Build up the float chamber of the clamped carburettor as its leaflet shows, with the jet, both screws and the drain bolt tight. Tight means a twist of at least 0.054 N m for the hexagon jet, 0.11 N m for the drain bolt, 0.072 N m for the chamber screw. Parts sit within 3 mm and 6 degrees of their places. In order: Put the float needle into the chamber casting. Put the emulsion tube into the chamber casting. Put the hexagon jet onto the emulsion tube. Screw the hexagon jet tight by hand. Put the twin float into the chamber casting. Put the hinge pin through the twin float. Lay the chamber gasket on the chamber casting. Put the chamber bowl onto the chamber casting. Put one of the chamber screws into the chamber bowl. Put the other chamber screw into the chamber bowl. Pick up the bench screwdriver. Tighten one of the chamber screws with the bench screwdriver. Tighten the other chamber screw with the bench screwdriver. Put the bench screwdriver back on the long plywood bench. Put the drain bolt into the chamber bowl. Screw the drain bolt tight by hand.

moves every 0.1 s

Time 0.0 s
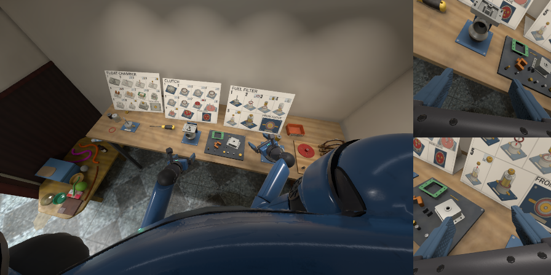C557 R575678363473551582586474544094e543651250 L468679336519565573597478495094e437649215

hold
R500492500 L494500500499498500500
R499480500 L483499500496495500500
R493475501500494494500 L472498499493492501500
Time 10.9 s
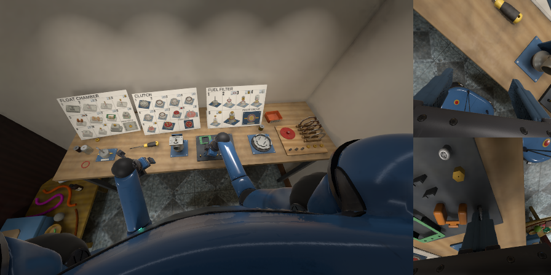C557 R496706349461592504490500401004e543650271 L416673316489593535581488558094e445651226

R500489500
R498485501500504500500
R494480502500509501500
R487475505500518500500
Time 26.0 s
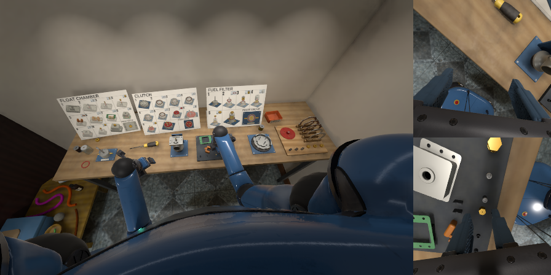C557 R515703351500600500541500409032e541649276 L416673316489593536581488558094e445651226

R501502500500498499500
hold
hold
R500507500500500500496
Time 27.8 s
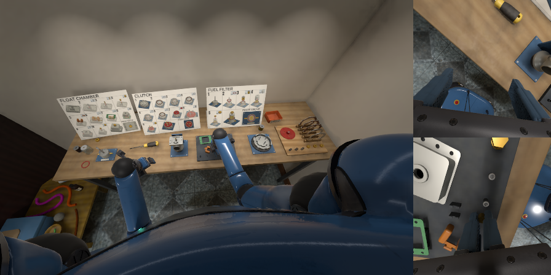C557 R514706351500600500542501409011e541649275 L416673316489593535581488558094e445651226

R481474504500509499500
R472472506499513500500
R465471508499514500500
R461472508500513500500
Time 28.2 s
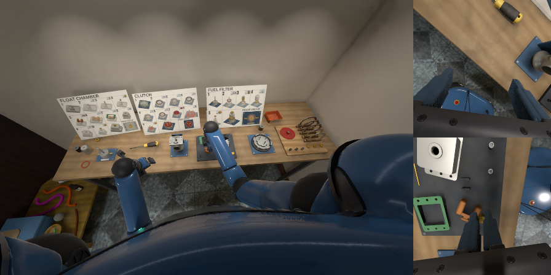C557 R501694354500600500524500403011e536647281 L416673316489593535581488558094e445651226

R459473508500512500500
R458475508500511500500
R458476509500511501500
R458477509500511501500
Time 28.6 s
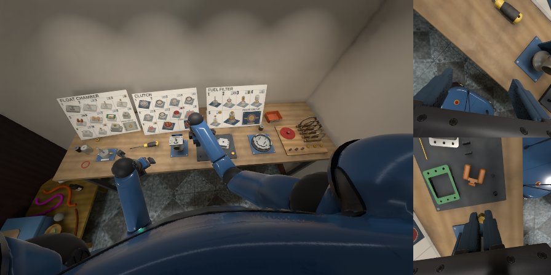C557 R483683358500600500506500400011e526642291 L416673316489593535581488558094e445651226

R457478509500511500500
R456479509500512500500
R455480509500513501500
R456483509500513501500
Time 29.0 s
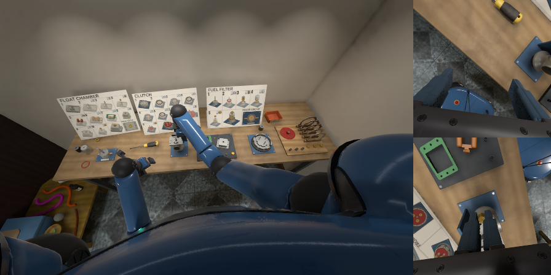C557 R466675361500600500490500401011e514633299 L416673316489593535581488558094e445651225

R461488508500514500500
R468494506500514500500
R478501504500510501500
R488506503500506501500
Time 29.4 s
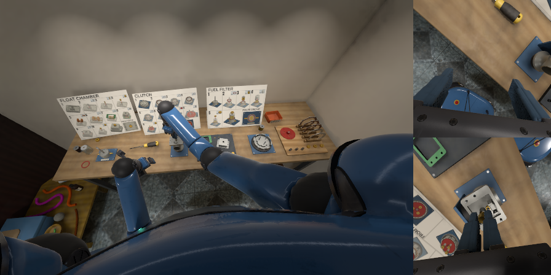C557 R451673364500600500470500404011e504623305 L417673316489593535581488558094e445651225

R495505501
R499502500
hold
hold
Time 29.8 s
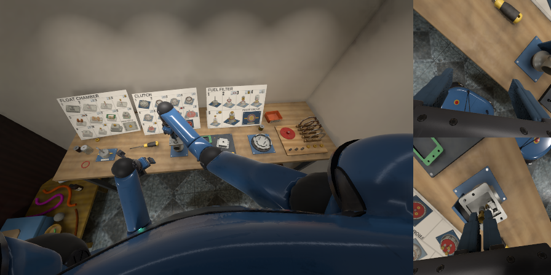C557 R450674365500600500469500405011e503622305 L416673316489593535581488558094e445651226

hold
R500501500
R500503500
R500504500
R501504500
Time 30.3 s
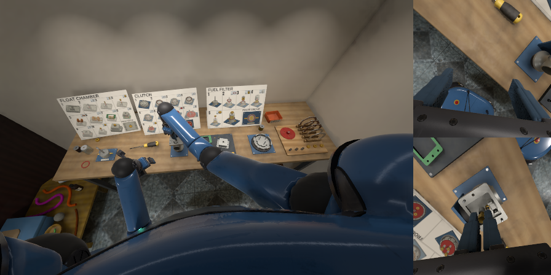C557 R450675365500600500469500405011e503622305 L416673316489593535581488558094e445651225

R500504500
R500503500
R500503500
R500503500
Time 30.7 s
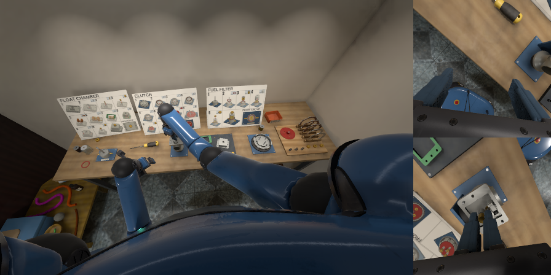C557 R450677365500600500469500405011e503623306 L416673316489593536581488558094e445651226

R500500500
hold
hold
hold
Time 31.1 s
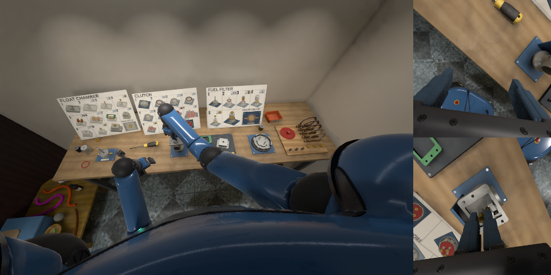C557 R450677365500600500469500405011e504623305 L416673316489593535581488558094e445651226

hold
hold
R500500500501523500500
R500500500501546500500
R500500500500553500500
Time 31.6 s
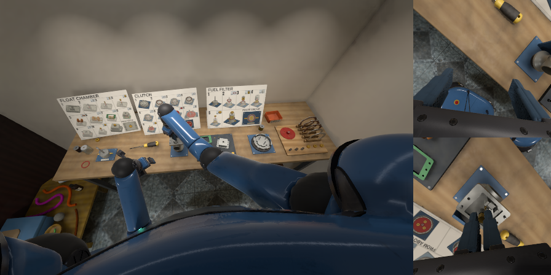C557 R450677365500600500439500421011e504623305 L416673316489593535581488558094e445651226

R500500500500553500500
R500500500500554500500
R500500500500554500500
R500500500500554500500
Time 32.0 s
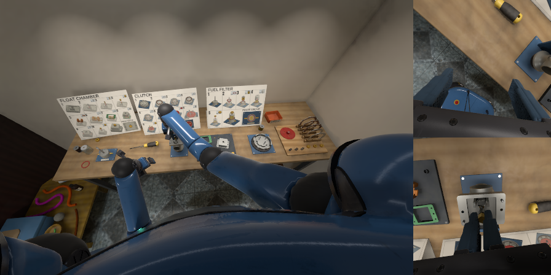C557 R450677365500600500401500490011e503623305 L416673316489593536581488558094e445651226

R500500500500554500500
R500500500500553500500
R500500500500553500500
R500500500501554500500
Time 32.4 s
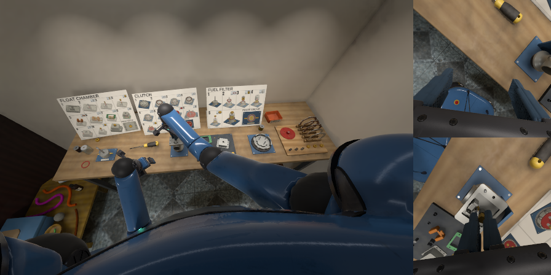C557 R450677365500600500424500565011e503623305 L416673316489593536581488558094e445651226

R500500500501554500500
R500500500500554501500
R500500500500554501500
R500500500501554500500
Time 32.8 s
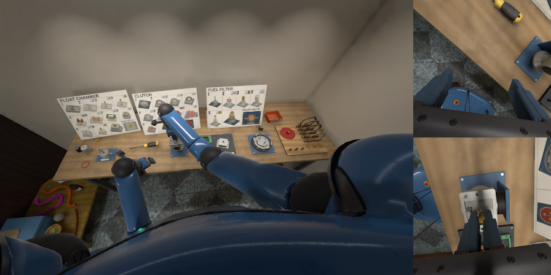C557 R450677365500600500496500600011e504623305 L416673316489593536581488558094e445651226

R500500500500550500514
R500500500500531500508
R500500500500511500500
hold
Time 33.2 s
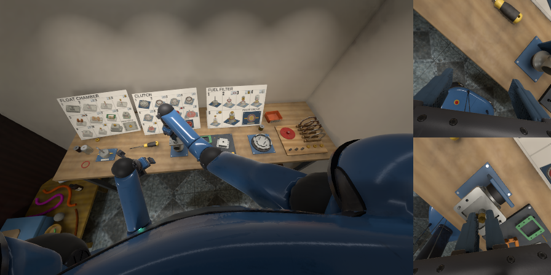C557 R450677365500600500543500590019e504623305 L416673316489593536581488558094e445651226

R500500500500496500500
R500500500500478500500
R500499500500458500500
R500499500500449500500
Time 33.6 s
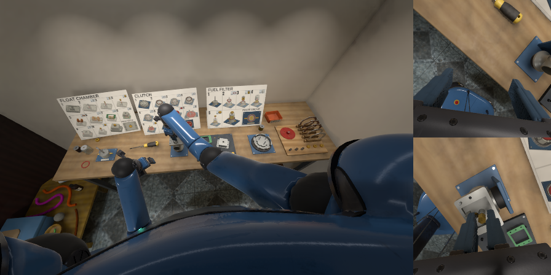C557 R450677365500600500522500598019e504623305 L416673316489593535581488558094e445651225

R500499500500447500500
R500500500500447500500
R500500500500447500500
R501500500500447500500
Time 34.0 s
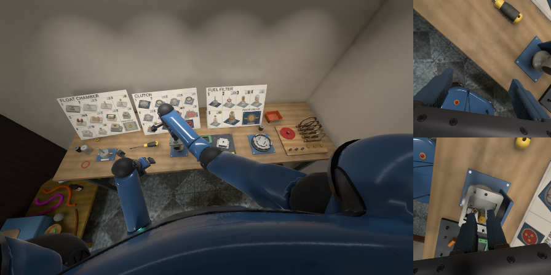C557 R450677365500600500445500584019e504623305 L416673316489593535581488558094e445651226

R501500500500447500500
R500500499500447500500
R500499499500447500500
R500499500500447500500
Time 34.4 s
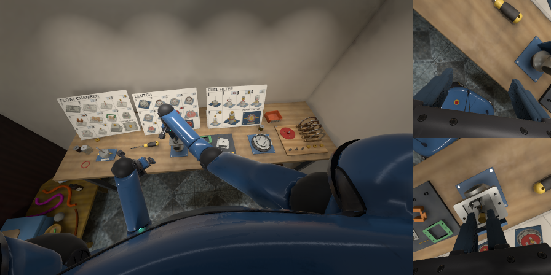C557 R450677365500600500400500508019e504623305 L416673316489593535581488558094e445651226

R500500500500447500500
R500500500500447499500
R500500500500447499500
R500499500500447500500
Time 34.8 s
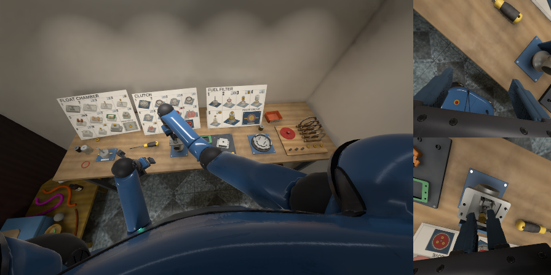C557 R450677365501600500425501433019e503623305 L416673316489593535581488558094e445651225

R500500500500447500500
R500500500500447500500
R500499500500447500500
R500499500500447500500
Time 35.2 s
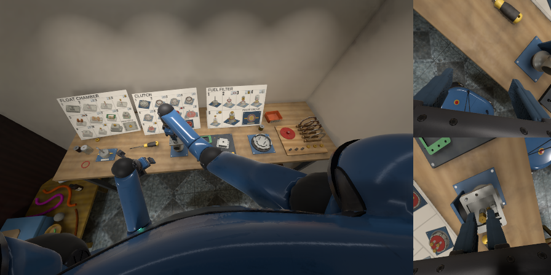C557 R450677365500600500497500400019e504623305 L416673316489593535581488558094e445651226

R500500499500448500500
R500500499500448500500
R500500500500447500500
R500500500500447500500
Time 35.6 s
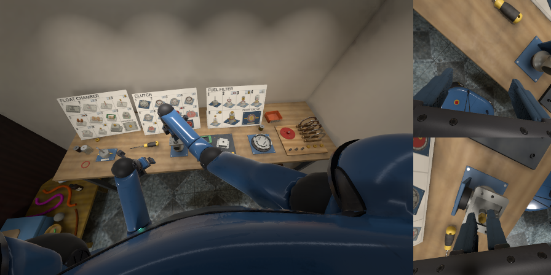C557 R450677365500600500569500428019e504623305 L416673316489593535581488558094e445651226

R501499500500447500500
R501499500500447500500
R500500500500451500500
R500500500500469500500
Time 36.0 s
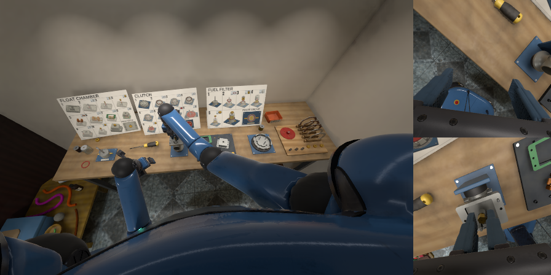C557 R450677365500600500600500498019e504623305 L416673316489593535581488558094e445651226

hold
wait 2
R500500499500500500481
hold
hold
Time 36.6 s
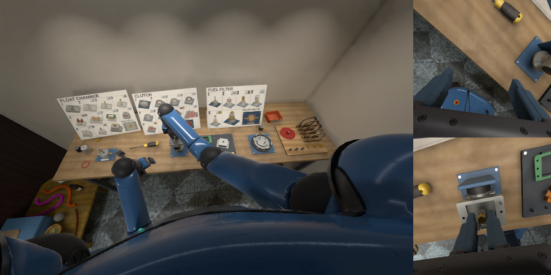C557 R450677365500600500600500508019e504623305 L416673316489593535581488558094e445651226

hold
hold
hold
R500499500500512500500
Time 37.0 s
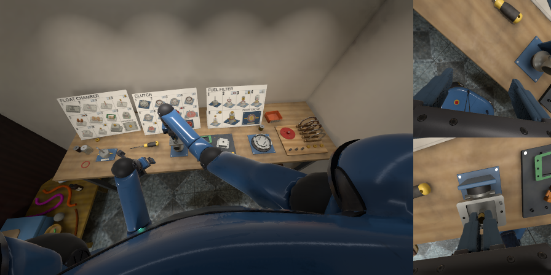C557 R450677365500600500600500507011e504623305 L416673316489593535581488558094e445651226

R500500500501533500500
R500500500501548500500
R500499500500552500500
R500500500500553500500
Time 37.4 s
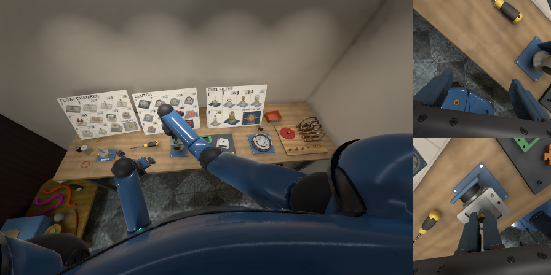C557 R450677365500600500585500447011e504623305 L416673316489593536581488558094e445651226

R500500500500553500500
R500500500500553500500
R500500500500553500500
R500500500500553501500
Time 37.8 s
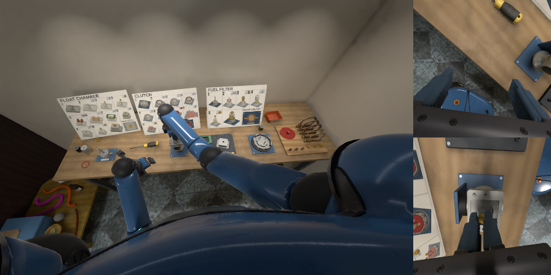C557 R450677365501600500521500402011e503623305 L416673316489593536581488558094e445651226

R500500500500553501500
R500500500500553500500
R500500500500553500500
R500500500500553500500
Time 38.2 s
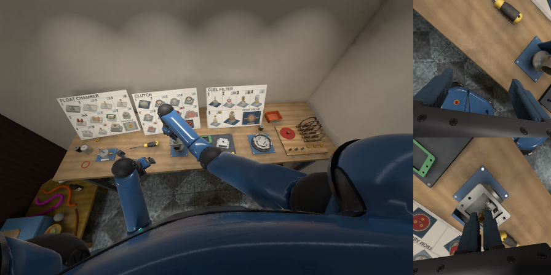C557 R450677365500600500444500417011e504623305 L416673316489593536581488558094e445651226

R500500500500553500500
R500500500500553500500
R500500500500553500500
R500500500500553500500
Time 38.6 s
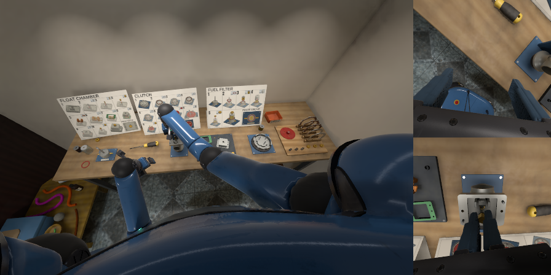C557 R450677365500600500401500484011e503623305 L416673316489593536581488558094e445651226

R500500500500553500500
R500500500501553500500
R500500500501553500500
R500500500500553501500
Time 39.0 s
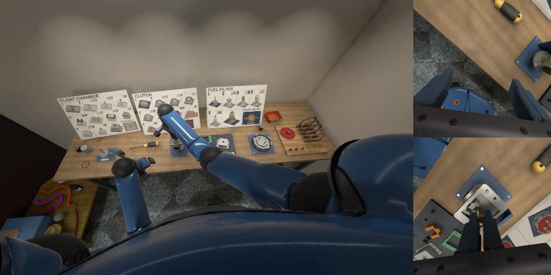C557 R450677365501600500420500560011e503623305 L416673316489593536581488558094e445651226

R500500500500553501500
R500500500500553500500
R500500500500553500500
R500500500501553500500
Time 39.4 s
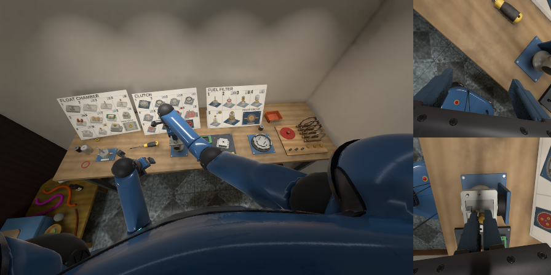C557 R450677365500600500488500599011e504623305 L416673316489593536581488558094e445651226

R500500500501553500500
R500500500500541500514
R500499500500519500508
hold
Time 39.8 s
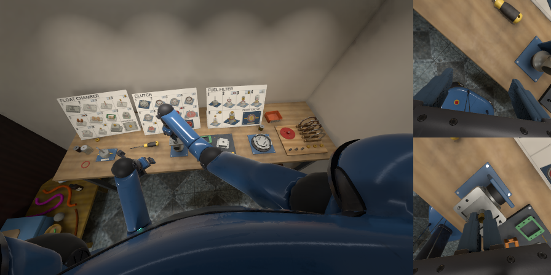C557 R450677365500600500543500590011e504623305 L416673316489593536581488558094e445651226

hold
R500500500500500500500
hold
hold
hold
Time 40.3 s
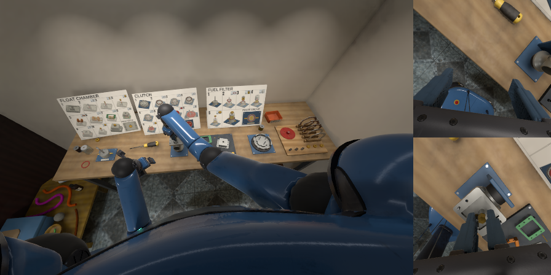C557 R450677365500600500544500590019e503623305 L416673316489593536581488558094e445651226

R500499500500488500500
R500499500500467500500
R500500499500452500500
R500500499500447500500
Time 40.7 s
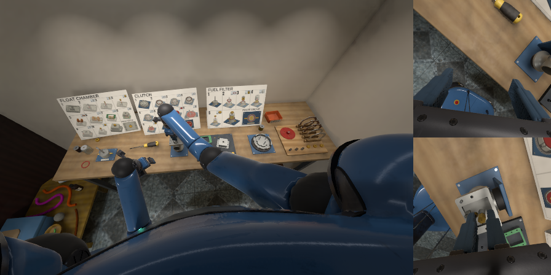C557 R450677365500600500502500600019e504623305 L416673316489593535581488558094e445651225

R500500500500447500500
R500499500500447500500
R501499500500447500500
R501500500500447500500
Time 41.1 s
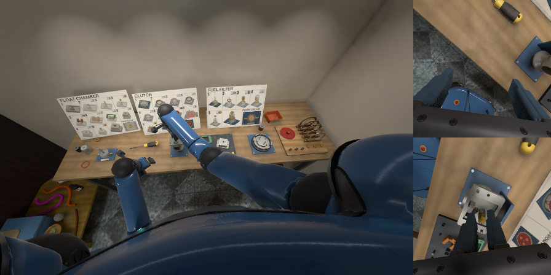C557 R450677365500600501429500571019e504623305 L416673316489593535581488558094e445651226

R500500500500447500500
R500500500500447500500
R500500500500447499500
R500500500500447499500
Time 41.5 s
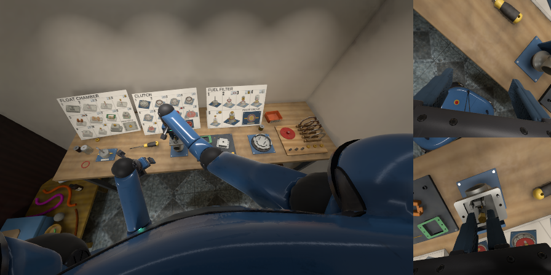C557 R450677365500600500400500498019e504623305 L416673316489593535581488558094e445651226

R500499500500447500500
R500499499500447500500
R500500499500447500500
R500500500500448500500
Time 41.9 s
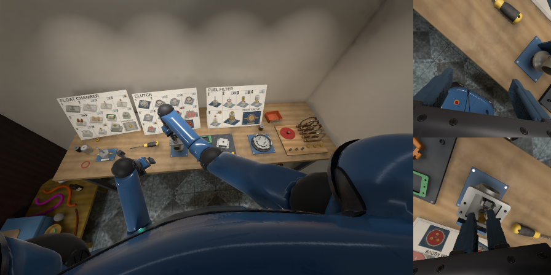C557 R450677364500600500433500426019e504623305 L416673316489593535581488558094e445651226

R500500500500447500500
R500499500500447499500
R500499500500447499500
R500500500500447500500
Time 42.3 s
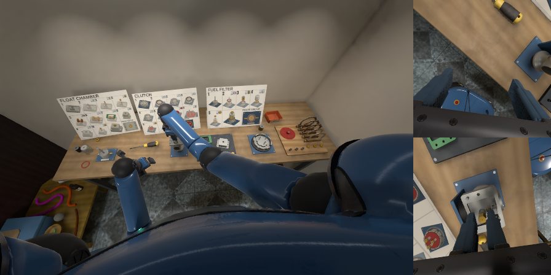C557 R450677365500600500506500400019e503623305 L416673316489593535581488558094e445651225

R500500500500447500500
R500500500500447500500
R500499499500447500500
R501500499500447500500
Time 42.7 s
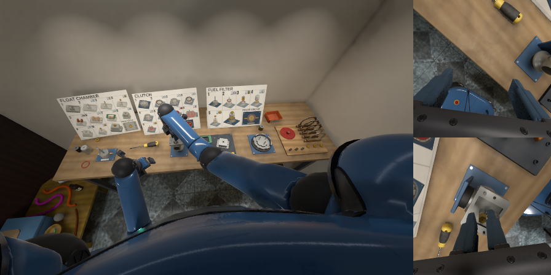C557 R450677365500600500576500435019e504623305 L416673316489593535581488558094e445651226

R500500500500447500500
R500500500500447500500
R500499500500459500500
R500500500500481500500
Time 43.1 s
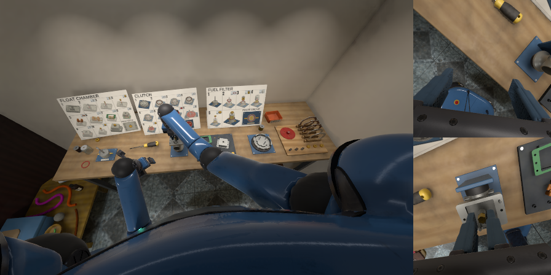C557 R450677365500600500600500503019e504623305 L416673316489593535581488558094e445651226

hold
hold
R500499500500500500500
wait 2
R500500499500500500481
hold
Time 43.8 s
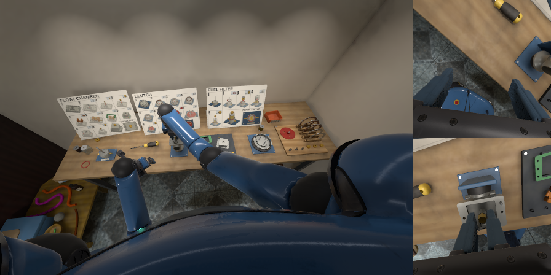C557 R450677365500600500600500508019e504623305 L416673316489593535581488558094e445651226

hold
hold
R500500500
hold
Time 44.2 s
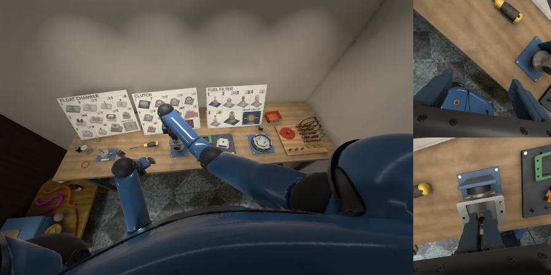C557 R450677365500600500600500508011e503623305 L416673316489593535581488558094e445651226

R500500500500512500500
R500500500500534500500
R500500500500548500500
R500500500500552500500
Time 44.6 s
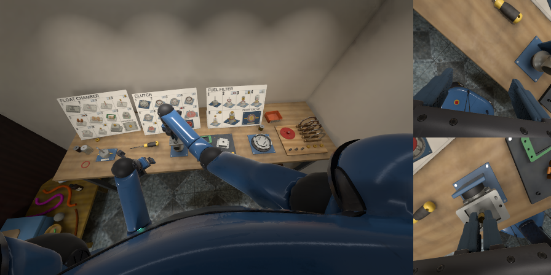C557 R450677365500600500594500465011e504623305 L416673316489593536581488558094e445651226

R500500500500553500500
R500500500500553500500
R500500500500553500500
R500500500500553500500
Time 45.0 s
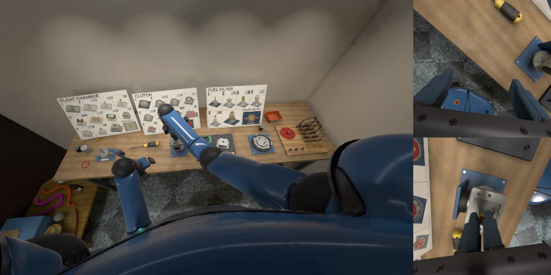C557 R450677365500600500540500408011e504623305 L416673316489593536581488558094e445651226

R500500500500553500500
R500500500500552500500
R500500500500553500500
R500500500500553500500
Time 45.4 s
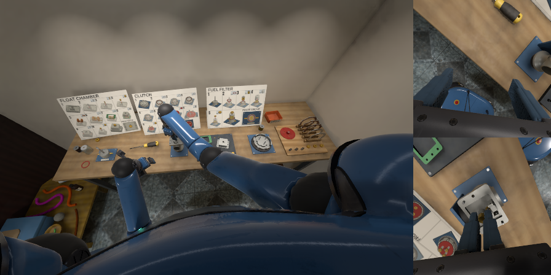C557 R450677365500600500461500408011e504623305 L416673316489593536581488558094e445651226

R500500500500553500500
R500500500500553500500
R500500500500553500500
R500500500500553500500
